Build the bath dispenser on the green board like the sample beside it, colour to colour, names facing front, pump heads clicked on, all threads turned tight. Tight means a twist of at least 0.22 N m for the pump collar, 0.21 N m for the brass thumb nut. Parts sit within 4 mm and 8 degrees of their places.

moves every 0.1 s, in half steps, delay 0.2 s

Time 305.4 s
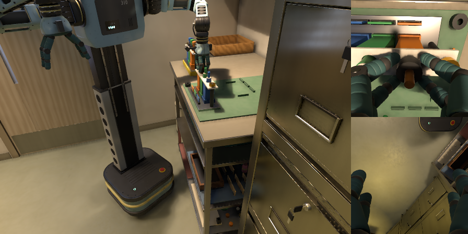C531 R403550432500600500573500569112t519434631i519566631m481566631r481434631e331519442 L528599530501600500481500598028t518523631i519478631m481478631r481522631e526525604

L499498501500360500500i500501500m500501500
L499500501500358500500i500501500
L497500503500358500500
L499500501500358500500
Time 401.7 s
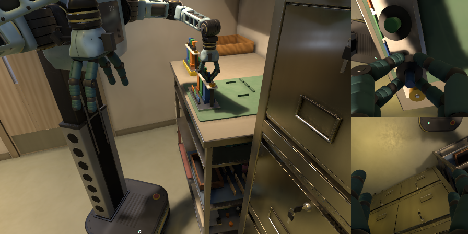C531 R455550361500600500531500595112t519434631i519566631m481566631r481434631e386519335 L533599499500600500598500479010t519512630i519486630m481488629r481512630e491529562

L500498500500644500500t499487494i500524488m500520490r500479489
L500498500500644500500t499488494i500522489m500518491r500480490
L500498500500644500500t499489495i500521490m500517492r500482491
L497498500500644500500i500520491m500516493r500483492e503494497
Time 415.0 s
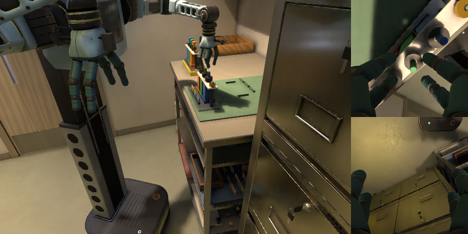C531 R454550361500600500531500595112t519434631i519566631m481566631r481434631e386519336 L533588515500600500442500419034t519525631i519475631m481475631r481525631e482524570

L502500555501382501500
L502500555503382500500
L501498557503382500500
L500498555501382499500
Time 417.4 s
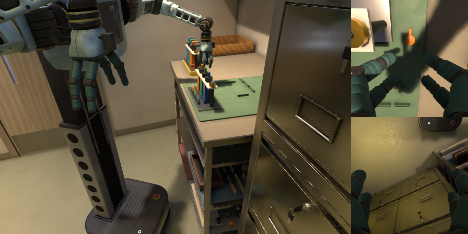C531 R455550361500600500531500595112t519434631i519566631m481566631r481434631e386518336 L536606562500600500478500598034t519525631i519475631m481475631r481525631e466522578

L497576503
L497562500
L497544500
L497522500
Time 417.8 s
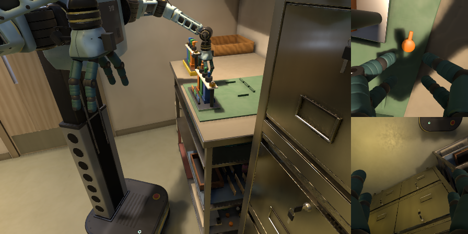C531 R455550361500600500531500595112t519434631i519566631m481566631r481434631e386518336 L536619563500600499465501593034t519525631i519475631m481475631r481525631e471525576

hold
hold
hold
L499514499501494499500
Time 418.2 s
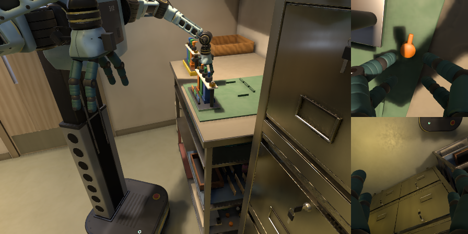C531 R454550361500600500531500595112t519434631i519566631m481566631r481434631e386518336 L536623563500600499465501594034t519525631i519475631m481475631r481525631e473526575

L499530499501490499500
L499542499
L499544499500494500500
L499530499500496500500
hold
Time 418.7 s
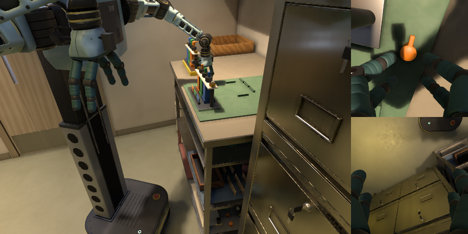C531 R454550361500600500531500595112t519434631i519566631m481566631r481434631e386518336 L536627563500600500461500592034t519525631i519475631m481475631r481525631e474528574

L497504500
hold
hold
hold
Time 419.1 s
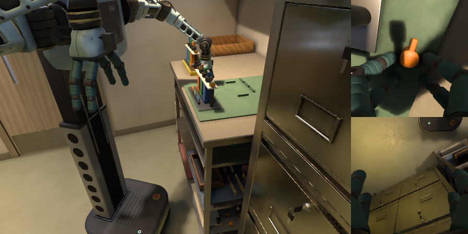C531 R455550361500600500531500595112t519434631i519566631m481566631r481434631e386518336 L536631563500600500459500591034t519525631i519475631m481475631r481525631e476529573

Lt500488500i500512500m500512500r500489500
hold
L497498500t500489500i500512500m500512500r500489500
Lt500499500i500501500m500506500r500496501
Lr500496500
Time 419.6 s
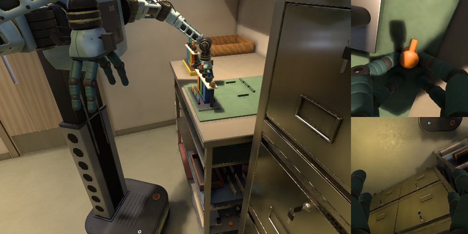C531 R455550361500600500531500595112t519434631i519566631m481566631r481434631e386518336 L536631563500600500460500591018t519516632i519482632m481484631r481518631e476529573

Lt500486494i500520491m500516492r500485493
Lt500477489i500534482m500528483r500472484
Lt500475487i500537478m500530480r500471481
L499496499t500478489i500534481m500521486r500479487
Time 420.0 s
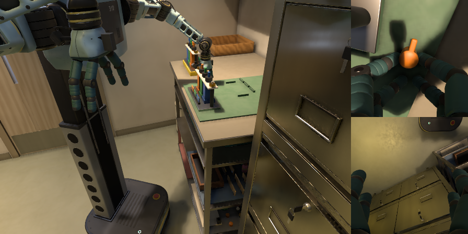C531 R455550361500600500531500595112t519434631i519566631m481566631r481434631e386518336 L536631563500600500460500591016t519515631i519483631m481493629r481508629e476529573

L499490499t500479490i500533482m500520487r500480488
L497474500
L497450500
L497418500
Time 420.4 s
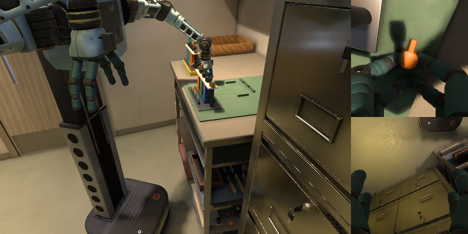C531 R455550361500600500531500595112t519434631i519566631m481566631r481434631e386518336 L536630563500600500460500591014t519514630i519483631m481496627r481506627e476529573

L499386499499500499500
L496370490t500481491m500519488r500481489
L494366475497500500500t500482492i500532483m500519489r500482489
L491376446497500500500m500518489r500482490
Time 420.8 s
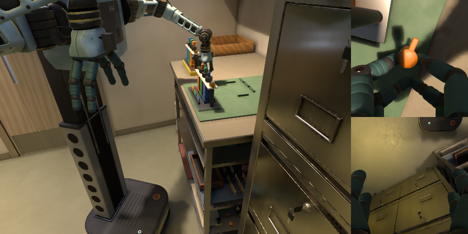C531 R455550361500600500531500595112t519434631i519566631m481566631r481434631e386518336 L536617563501600500459501591013t519512630i519483631m481496627r481506627e471525576

L487392418496500499500t500482492i500531483
L485408394496500499500i500531484m500517490r500483491
L482420380493500499500t500483492i500530484
L481436384
